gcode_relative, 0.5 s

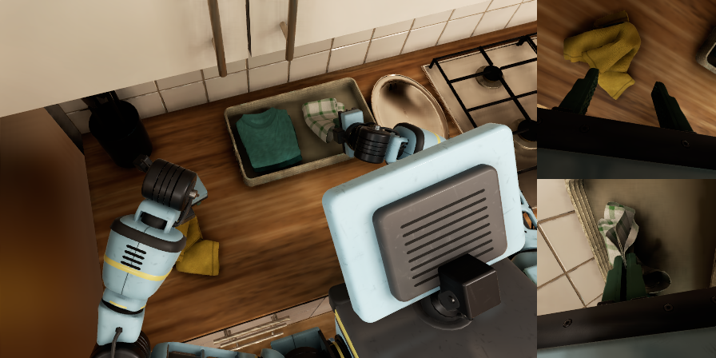R 641 -45 984, 74 -1 -68, -68 0 -74, 3. L 463 402 1119, 20 6 -98, 28 -96 0, 67. Base. Camera 111 320 1944, 40 -13 -91, -29 -96 1

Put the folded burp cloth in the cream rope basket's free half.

T1 G91 G1 X-12.3 Y-9.4 Z-28.4 A-0.2 B4.5 C0.1 S0.3
